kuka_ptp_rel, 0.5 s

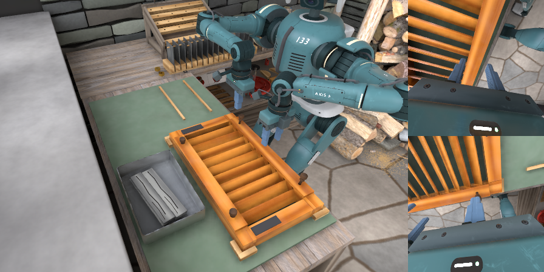R joints 100 3 -89 91 -80 92 -92, 384 71 956, -1 0 -100, 0 -100 0, 0. L joints 120 64 -117 126 100 -82 -27, 366 252 924, 2 -1 -100, -100 -7 -2, 46. Torso joints 323. Base. Camera 883 771 1544, -34 -67 -66, -89 46 0

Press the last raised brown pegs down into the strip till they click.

R: PTP_REL {A1 -0.45, A2 0.30, A3 -0.35, A4 0.96, A5 -0.42, A6 -0.54, A7 0.58}
R: GRIP(0.3)
L: PTP_REL {A1 3.53, A2 25.71, A3 3.71, A4 -1.23, A5 -3.54, A6 -2.95, A7 12.42}
L: GRIP(0.0)
